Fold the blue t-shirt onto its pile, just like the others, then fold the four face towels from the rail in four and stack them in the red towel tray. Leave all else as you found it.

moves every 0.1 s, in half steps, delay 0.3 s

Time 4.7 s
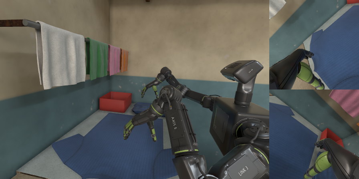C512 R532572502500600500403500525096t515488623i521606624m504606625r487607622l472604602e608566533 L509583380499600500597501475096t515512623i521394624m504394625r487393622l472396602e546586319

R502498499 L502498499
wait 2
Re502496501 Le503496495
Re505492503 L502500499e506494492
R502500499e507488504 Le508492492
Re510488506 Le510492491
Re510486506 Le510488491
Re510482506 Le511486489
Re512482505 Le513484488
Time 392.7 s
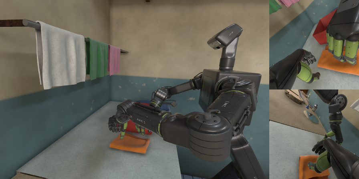C512 R519596408490599491428486432039t515520624i521574625m504574626r487575621l472576610e563566499 L484596402494599513539515409040t515481624i521426625m504426625r487425621l472424610e544546314

B492527500
B495516500
hold
hold
hold
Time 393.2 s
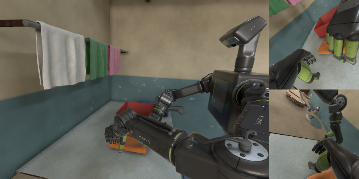C512 R520596387490599491428487432039t515520624i521574625m504574626r487575621l472576610e564566481 L485596380494599514539515409040t515481624i521426625m504426625r487425621l472424610e544546296

hold
hold
hold
hold
hold
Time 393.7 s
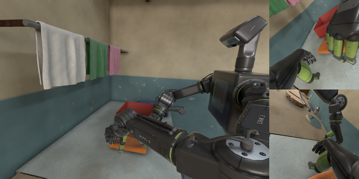C512 R520596387490599491428486432039t515520624i521574625m504574626r487575621l472576610e564566481 L485596381494599513539514409040t515481624i521426625m504426625r487425621l472424610e545546296

hold
hold
R505498509499504502500 L505498497500498500500
R507498517499510502500 L506498490502496499500
R507498527499516504500 L509498487502492499500
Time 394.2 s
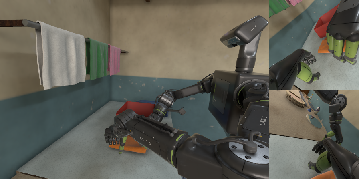C512 R520596387490599491428486432039t515520624i521574625m504574626r487575621l472576610e564566481 L485596381494599513539514409040t515481624i521426625m504426625r487425621l472424610e545546296

R509498535498520507500 L510496485502490499500
R509500543496524507500 L510498483504490499500
R510502547498526507500 L510498483504488499500
R510504547498526507500 L512498482504488499500
R510504545498526507500 L510498483504488499500
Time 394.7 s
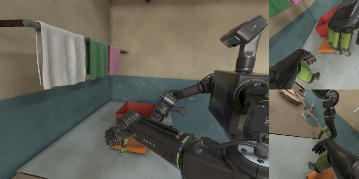C512 R521596393485598491420482442039t515520624i521574625m504574626r487575621l472576610e569570486 L486596377494599515545516412040t515481624i521426625m504426625r487425621l472424610e548545292

R510506545498526507500 L508498485503488497500
R510506545496526509500 L507498486503486497500
R510508545496526509500e526516518 L508498490504486499500
R510508545498526507500 L508498490504488499500
R509508543498526507500 L506498492504488499500
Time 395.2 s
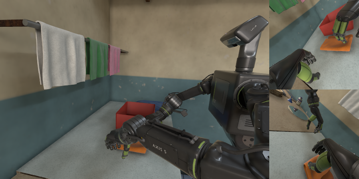C512 R523598406476597492410475464039t515520624i521574625m504574626r487575621l472576610e576576492 L488596373494598518555518418040t515481624i521426625m504426625r487425621l472424610e553544288

R509510541498526507500 L505498495504488499500
R509512543498526507500 L503498497502490499500
R509514543498526509500 L504496499502492499500
R510524547500526508500 L502496501502494499500
R511534549502524508500e532516512 L502496501500498500500
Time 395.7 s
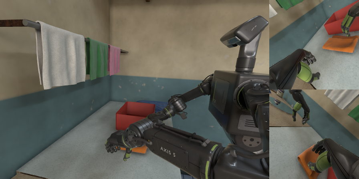C512 R524600418468595496406467489039t515520624i521574625m504574626r487575621l472576610e584580496 L489596370493598521564521426040t515481624i521426625m504426625r487425621l472424610e556543285

R510542545502524508500e532516510
R508544539500524508500e530520502 L502498501500500500500
R505542528500520506500 L504500501502494499500
R504538515501514504500 L507498496504490501500
R503530505 L514496490507484502500
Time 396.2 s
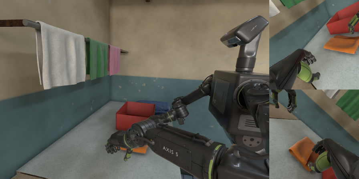C512 R526609430461592505409461511039t515520624i521574625m504574626r487575621l472576610e593586498 L489596370492597521567521429040t515481624i521426625m504426625r487425621l472424610e556543285

R501524504501502502500 L521498484506482500500
R501518502 L521498486506484500500
R502512501 L516498490506488500500
L509498495
hold
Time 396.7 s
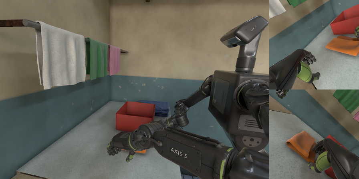C512 R526618433459591509411458519039t515520624i521574625m504574626r487575621l472576610e596589497 L492596368489596525575525438040t515481624i521426625m504426625r487425621l472424610e562542281

L502498501
hold
hold
R502498506
R500500508
R501500510
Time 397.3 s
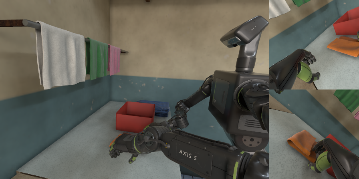C512 R526619433459591509411458519039t515520624i521574625m504574626r487575621l472576610e597589497 L493596366488596527577526442040t515481624i521426625m504426625r487425621l472424610e563542280

R501500510
hold
hold
R502498501
hold
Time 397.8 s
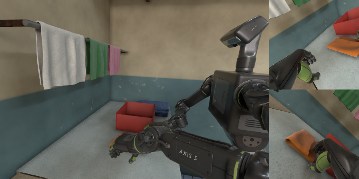C512 R526620435459591508411458519039t515520624i521574625m504574626r487575621l472576610e597589498 L493596366488596527577526442040t515481624i521426625m504426625r487425621l472424610e563542280

hold
R501498502
R499498502
R495498503
R493498504
R493498504
R492498502t500499500
R494498502e492494500
hold
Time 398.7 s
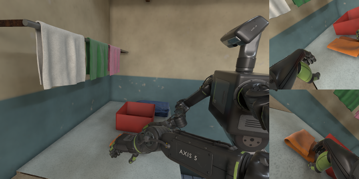C512 R524620436459591509411458519039t515520624i521574625m504574626r487575621l472576610e597588498 L493596366488596527577526442040t515481624i521426625m504426625r487425621l472424610e563542280

R501498502
hold
hold
Rt500505500i500495500m500494500r500496500l500497500
hold
Rt500505500i500495500m500494500r500496500l500497500
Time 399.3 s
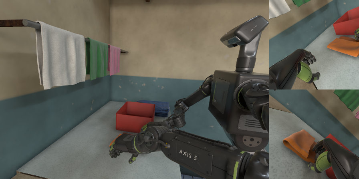C512 R523620436459591509411458519040t515519624i521574625m504574626r487575621l472576610e596588498 L493596366488596527577526442040t515481624i521426625m504426625r487425621l472424610e563542280

Rt500504500i500495500m500494500r500496500l500496500
Rt500504500i500495500m500494500r500496500l500496500
Rt500504500i500495500m500494500r500496500l500495500
Rt500504500i500495500m500494500r500496500l500495500
Rt500504500i500495500m500494500r500496500l500494500
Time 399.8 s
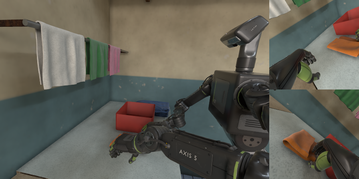C512 R523620436459591509411458519023t515526624i521565625m504563626r487568621l472570610e596588498 L493596366488596527577526442040t515481624i521426625m504426625r487425621l472424610e563542280

Rt500504500i500495500m500494499r500496500l500494500
Rt500504500i500495500m500494499r500496500l500494500
Rt500505500i500495500m500494500r500496500l500494500
R502500501t500505500i500494500m500495500r500496500l500493499
Rt500506500i500493500m500494500r500496500l500493499
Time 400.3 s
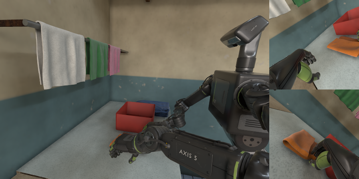C512 R523620436459591509411458519011t515531625i521559626m504555625r487562621l472562610e596588498 L493596366488596527577526442040t515481624i521426625m504426625r487425621l472424610e563542280

R502502501t499506499i500493499m500493499r500496500l500494500
Rt499507499i500492498r500496500l500495500
R502500501t499504499i500496499m501497499r500493500l500495500
R502500501t501518494i499489496m501493496r500491500
Rt503531487i498482492m502489494
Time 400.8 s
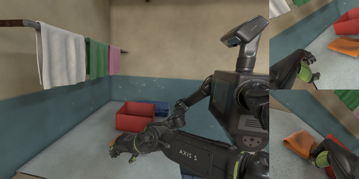C512 R523620436459591509411458519002t516534625i521552626m503550627r487556621l472552609e596588498 L493596366488596527577526442040t515481624i521426625m504426625r487425621l472424610e563542280

R502502501t504540480i497477489m502486492
hold
hold
R502502501
hold
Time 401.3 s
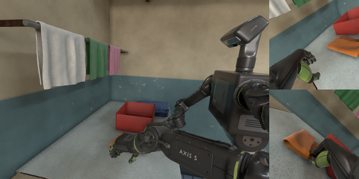C512 R523621436459591508411458519000t516536625i521552626m504549627r487547621l472549609e596588498 L493596366488596527577526442040t515481624i521426625m504426625r487425621l472424610e563542280

hold
R501502502
hold
R502504501
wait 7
R502496501 L502496499
R502486499501500498500 L499496498500502500500
R503474497499500496500 L499494496500506500500
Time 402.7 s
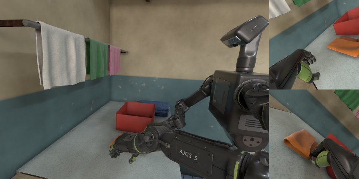C512 R523621436458591508411458519000t516537625i522552626m503549626r487547621l472549609e596588498 L493596366488596527577526442040t515481624i521426625m504426625r487425621l472424610e563542280

R502462493498500494500 L498494494500508500500
R502456491498500494500 L496492493498508501500
R501454487498500494500e473488491 L494492493500510500500
R500456485498500494500e468486488 L494494491500510500500
R497458482500498494500 L492494492500510500500
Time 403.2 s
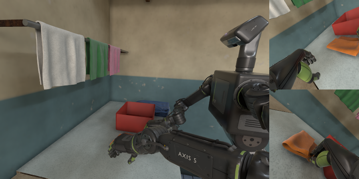C512 R523614434462592508410461519000t516537625i522552626m503549626r487547621l472549609e593587497 L492595365489596527574526438040t515481624i521426625m504426625r487425621l472424610e563541280

R496460476500496492500 L492494492500512500500
R495458472498496492500 L492494492500512500500
R494460469498496492500 L492496492500512500500
R491464467498496492500 L490494492500512500500
R491468465498498492500m502488493 L490494494500510500500
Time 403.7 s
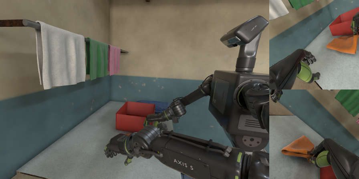C512 R522603428468595506407468517000t516537625i522552626m503549626r487547621l472549609e585584492 L490594362493596528567525430040t515481624i521426625m504426625r487425621l472424610e562541281

R493472465498498492500 L493494496501510502500
R493476465498496494500e468486467 L493494496501510502500
R493480465499494496500 L493494496500508500500
R490482463499494498500 L495494497500506500500
R490482461499494498500 L495494497500506500500
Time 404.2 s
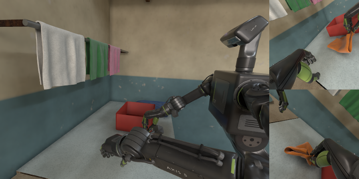C512 R520595418475597504404475515000t516537625i522552626m503549626r487547621l472549609e576581483 L487593360495596529559526424040t515481624i521426625m504426625r487425621l472424610e560542282

R491484459499494496500 L495494497500504500500
R491486457499494496500 L497494497500504500500e493496504
R491488459499496498500 L498494499500506500500
R493492465499496498500 L498494499
R495496472 L498496501498504501500
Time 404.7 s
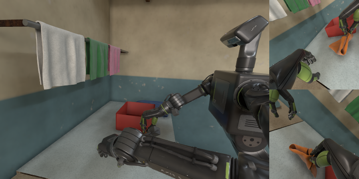C512 R516592407478598503403478509000t516537625i522552626m503548626r487547621l472549609e569579473 L485593359497596529556526421040t515481624i521426625m504426625r487425621l472424610e559542283

R497496480498498501500
R499496490498498501500
hold
hold
hold
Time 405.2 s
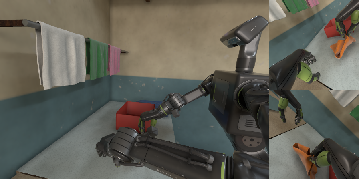C512 R514591400479598502402479507000t516537625i522552626m503548626r487547621l472549609e567578467 L484592358498596529553525419040t515481624i521426625m504426625r487425621l472424610e558542284

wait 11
R503488503
R502478506501502502500e490486501
R502468508501504504500
R501460512502504506500
R500452515500504506500
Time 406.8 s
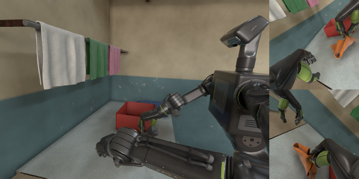C512 R514589400479598502403479508000t516537625i522552626m503548626r487547621l472549609e566577467 L484592358498596529553525419040t515481624i521426625m504426625r487425621l472424610e558542284

R500448516500506506500
R500446516502506506500
R500446516502506508500
R501448518500506508500
R501448520500504508500e488472507
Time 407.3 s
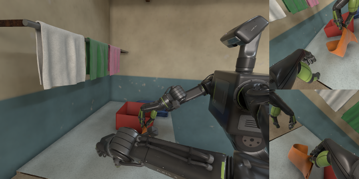C512 R514576404473596504404473512000t516537625i522552626m503548626r487547621l472549609e563572467 L484592359498596529553525419040t515481624i521426625m504426625r487425621l472424610e558542284

R502448522502504508500
R502448522503504510500
R502450522503504510500e487470514 L502498501
R502450524501502510500e483442529
R503450526501502510500e483426544
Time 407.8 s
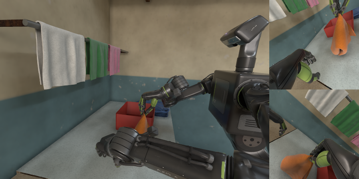C512 R513563409466594506407465516000t516537625i522552626m503548626r487547621l472549609e560565468 L484592359498596529553525419040t515481624i521426625m504426625r487425621l472424610e558542284

R503450526503504510500e487430535
R502454524503504510500e492444525
R504460522500502508500e497454521
R505468517500502506500e499466519
R504476514501502504500e499476513
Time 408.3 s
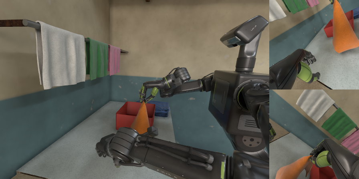C512 R513551415458590509411457517000t516537625i522552626m503548626r487547621l472549609e556548477 L484592359498596529553525419040t515481624i521426625m504426625r487425621l472424610e558542284

R502486508
R503494503501500502500
hold
hold
hold
